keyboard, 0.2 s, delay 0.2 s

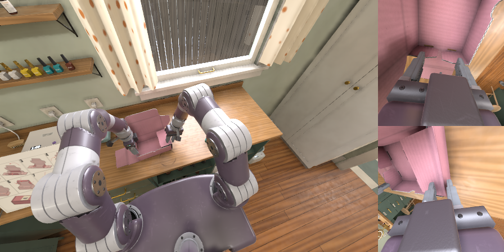R -120 739 419, -35 93 -15, 86 38 35, 27. L -332 737 370, 0 100 1, 37 1 -93, 71. Base. Camera 813, 0 81 58, 100 0 0

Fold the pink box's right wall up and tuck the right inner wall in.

R> f4 s2 x1 L> f3 s1 x1
